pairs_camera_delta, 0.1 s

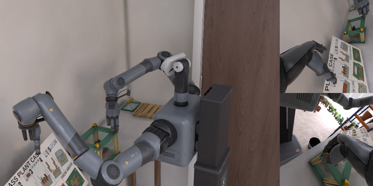R -125 181 1744, 3 92 39, 0 39 -92, 12, tips 17 32 123, 24 58 124, 6 65 125, -14 43 56. L -402 197 1303, 2 92 40, 37 36 -85, 96, tips 17 13 122, 29 -106 123, 6 -107 125, -18 -107 121. Camera 1015, -3 -92 -39

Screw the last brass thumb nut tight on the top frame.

R: position x=-2 y=+0 z=+0 rotation rx=+0.1 ry=-1.8 rz=-0.8 grip=-12 thumb thumb_x=+7 thumb_y=+37 thumb_z=-18 index index_x=-2 index_y=-16 index_z=-7 middle middle_x=+0 middle_y=-24 middle_z=-12 ring ring_x=+0 ring_y=+0 ring_z=+0 | L: position x=-2 y=+1 z=+1 rotation rx=+0.0 ry=+0.0 rz=-0.1
